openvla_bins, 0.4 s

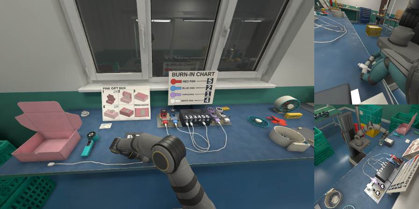R -41 318 628, 35 46 82, 78 33 -53, 3, tips 14 28 90, 15 48 91, 6 38 53. Base. Camera 617, 0 -85 -53

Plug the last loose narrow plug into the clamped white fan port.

133 107 116 128 128 128 0 128 125 129 127 130 130 128 128 128 128 128 128
